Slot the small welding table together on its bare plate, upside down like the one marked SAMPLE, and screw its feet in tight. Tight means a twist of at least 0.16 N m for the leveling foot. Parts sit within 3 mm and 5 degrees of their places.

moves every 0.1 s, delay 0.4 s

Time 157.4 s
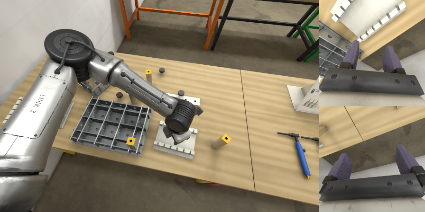C560 R633604262500600500592500461094e623524188 L514638293500600500542500409052e445563320 E523560

L529501499501518500500
L529501499501519500500e527501491
L529500499500519500500
L529500499500519500500
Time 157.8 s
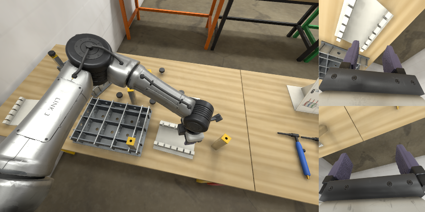C560 R633604262500600500592500461094e623524188 L528638292500600499510499401052e456565318 E523560

L529500499500519499500
L530500499500519499500
L529500500500519500500
L529501499500519500500
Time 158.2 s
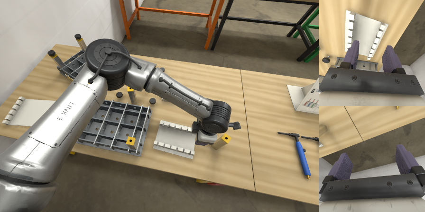C560 R633604262500600500592500461094e623524188 L541638292500600500482500402052e467566315 E523560

L529501499500519500500
L529500499500518499500e523503485
L524500499501515499500
L518500500501511500500
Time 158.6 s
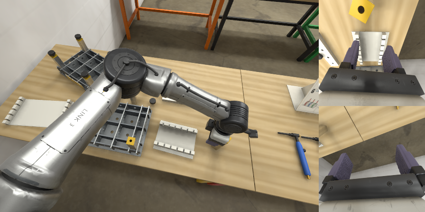C560 R633604262500600500592500461094e623524188 L554638291500600500455499411052e478569310 E523560

L509501500500506500500
hold
hold
hold
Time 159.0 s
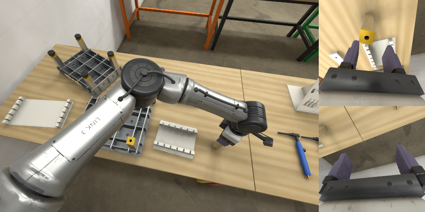C560 R633603262500600500592500461094e623524188 L566638291500600500433500425052e488571304 E523560

hold
L503505501
L504512502
L503521501
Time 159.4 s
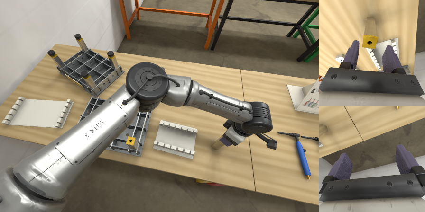C560 R633603262500600500592500461094e623524188 L568638291500600500429500429052e490572302 E523560

L501526501
L500524500
L500518500
L500512500
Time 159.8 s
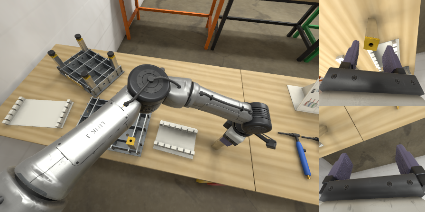C560 R633603262500600500592500461094e623524188 L569641291500600500430500429052e491573301 E523560

L500509500
L500505500
hold
hold
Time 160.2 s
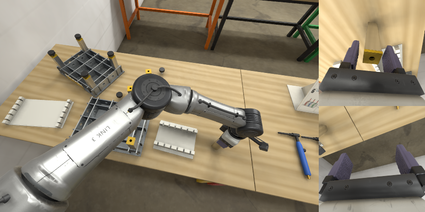C560 R633603262500600500592500461094e623524188 L569650292500600500430500429052e492580300 E523560

L500500500500500500460
L500500500500500500460
L500500500500500500460
L500500500500500500460
L500500500500500500461
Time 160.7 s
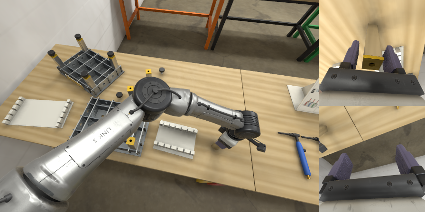C560 R633603262500600500592500461094e623524188 L569653292500600500430500429052e492581299 E523560

hold
hold
hold
hold
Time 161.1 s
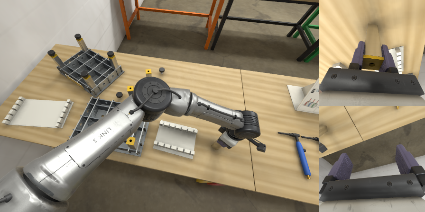C560 R633603262500600500592500461094e623524188 L569653292500600500430500429032e492582299 E523560

hold
L497484502500501500500e496486505
L491469504500503500500e490475511
L476469513501508500500
L461480519501512500500
L451489523501514500500
L450493523502515500500e453487525
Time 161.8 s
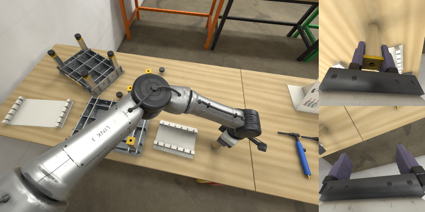C560 R633603262500600500592500461094e623524188 L568648292500600500429500430032e491579300 E523560

L450495523502515500500e453488521
L451495523501515500500e451487518
L450495524501515500500
L450495524501516500500
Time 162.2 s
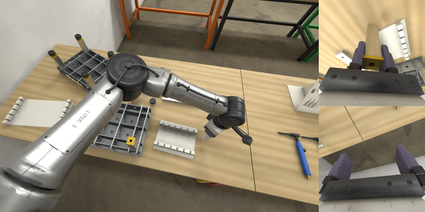C560 R633604262500600500592500461094e623524188 L551641300501600502417502444032e477571310 E523560

L450495523501516500500
L451495523501515500500e449492506
Re500500500 L451495523502514499500e449491502
L451495523502515499500e448493499
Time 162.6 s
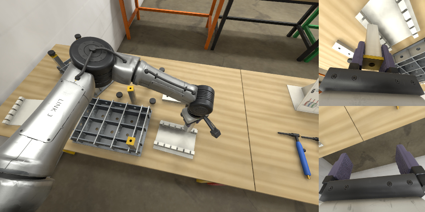C560 R633604262500600500592500461094e623524188 L530639310502600504407503464032e456566319 E523560

L450496522501515500500e448497496
L451494523501515499500e449495493
L452496524501515499500e449496490
L452497523501515499500e453499488
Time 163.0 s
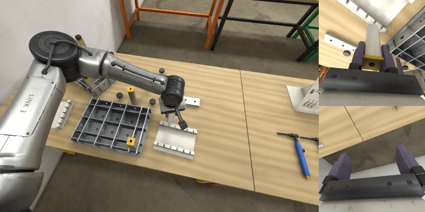C560 R633604262500600500592500461094e623524188 L509638320505600506401505486032e433563321 E523560

L460498518501512500500
L470499514501509500500
L485500508
hold
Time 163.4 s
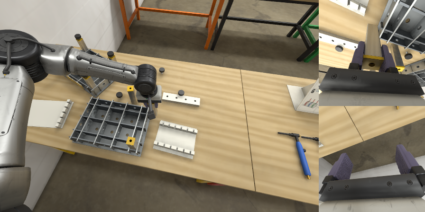C560 R633603262500600500592500461094e623524188 L487635330507600506401507509032e410561318 E523560

L500499500500500500500
hold
L500499500
hold
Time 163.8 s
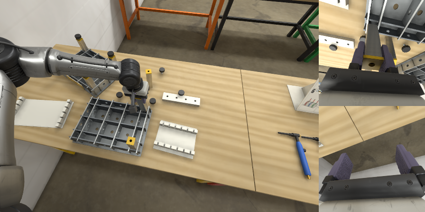C560 R633603262500600500592500461094e623524188 L477636335508600506402507520032e398562314 E523560

hold
L501504500
L501508500
L500508500
L500505500
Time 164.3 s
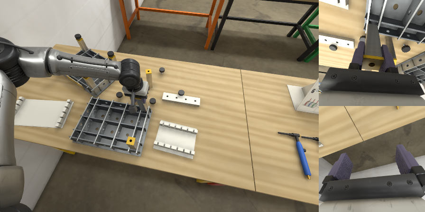C560 R633603262500600500592500461094e623524188 L477635335508600506402507520032e398562314 E523560

L498502499
L497500498
L496499498
L497500498
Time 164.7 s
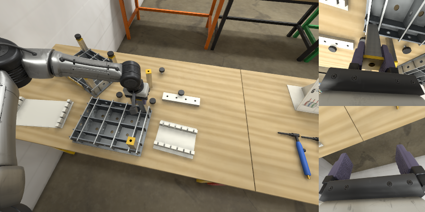C560 R633603262500600500592500461094e623524188 L477638334508600506402507520032e398564315 E523560

L499501499499500501500
L501503500498500502500
L502504501497500503500
L503504501497500503500
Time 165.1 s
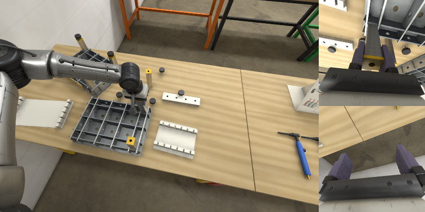C560 R633603262500600500592500461094e623524188 L476639334508599506402507520032e397564314 E523560

L502502501
L501500500499500501500
hold
hold
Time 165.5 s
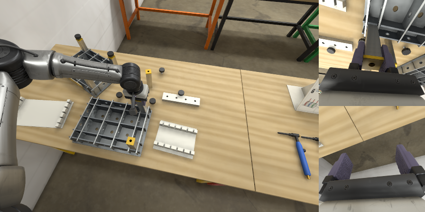C560 R633603262500600500592500461094e623524188 L476640334507600505402506520032e399564315 E523560

L502503501498500502500
L503508502497500503500
L504512502498500503500
L502515501499500503500e512505504
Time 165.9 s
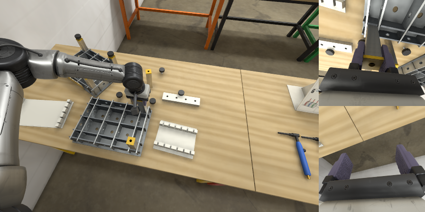C560 R633603262500600500592500461094e623524188 L477641335505600503402504520032e401565316 E523560

L501516501e509506503
L501516501e506508502
L500513500e502507501
L500508500e502503501
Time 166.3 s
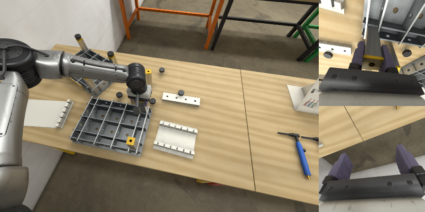C560 R633603262500600500592500461094e623524188 L478644335501600501402501519032e404566317 E523560

L500503500
hold
L500500500500500500500
hold
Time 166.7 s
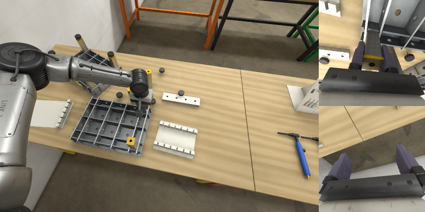C560 R633604262500600500592500461094e623524188 L478651335500600500402500520032e407569318 E523560

L500501500500500500520
hold
hold
hold
hold
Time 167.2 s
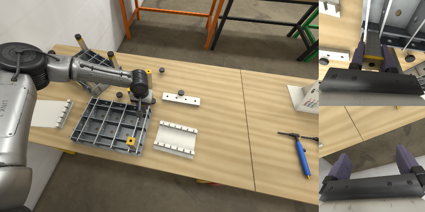C560 R633604262500600500592500461094e623524188 L478652335500600500402500520032e407569318 E523560

hold
hold
hold
L500484501
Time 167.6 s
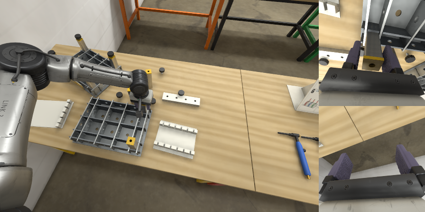C560 R633604262500600500592500461094e623524188 L478652335500600500402500520050e407569318 E523560

L500469503500499500500
L502468511500493500500
L503478520500488500500
L504488526500485500500e508494502
L504496528500483500500e511499503
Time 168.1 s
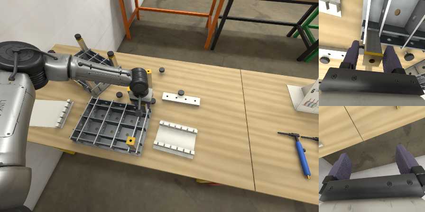C560 R633604262500600500592500461094e623524188 L478649335500600500402500520052e407568318 E523560

L505499530500482500500e515501504
L504500530500482500500
L505499529500482500500
L504500529500483500500
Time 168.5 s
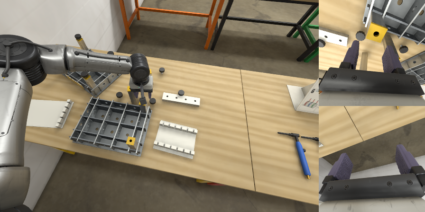C560 R633604262500600500592500461094e623524188 L480639345500600500400500501052e407564318 E523560

L505500530501483500500
L504499530501482500500
L504499529500482500500
L505499529500483500500e523504502
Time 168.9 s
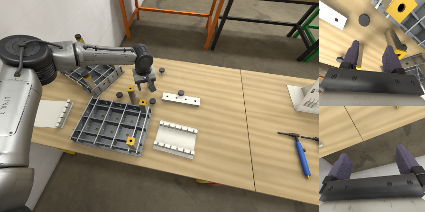C560 R633604262500600500592500461094e623524188 L482639357500600499403500474052e414565319 E523560

L505500530501483500500e525504502
L504500529501483500500e527507502
L503500524500486500500
L503499517500489500500
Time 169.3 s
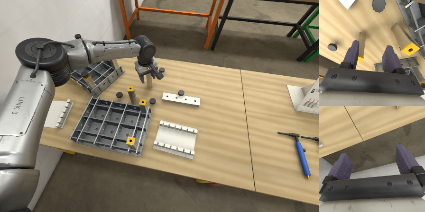C560 R633604262500600500592500461094e623524188 L483639370500600499413500450052e422568321 E523560

L502499510
hold
hold
hold
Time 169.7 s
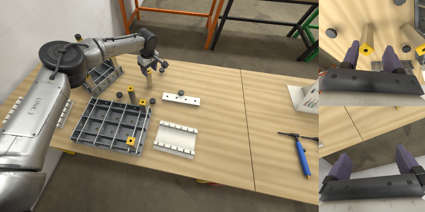C560 R633603262500600500592500461094e623524188 L485638381500600499427500432052e433571321 E523560

hold
L499500501500505500500
L498500502500510500500
L498501503500513500500
L498500503500515500500
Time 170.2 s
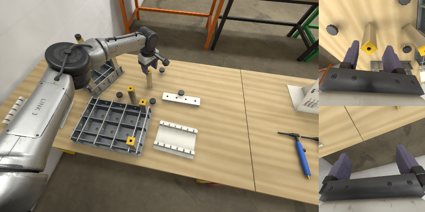C560 R633603262500600500592500461094e623524188 L485638383500600500429500430052e436572321 E523560

L498500503500516500500
L498500504501517500500
L498500504501517500500
L498500503500516500500
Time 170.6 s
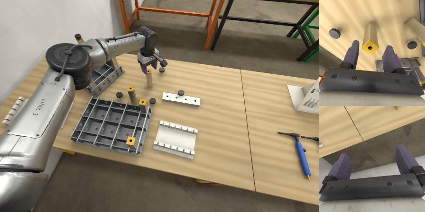C560 R633604262500600500592500461094e623524188 L485638384500600500419500441052e436573321 E523560

L498501503500516500500e504500501
L499501503500516500500
L499500503500513500500
L498500502500509500500
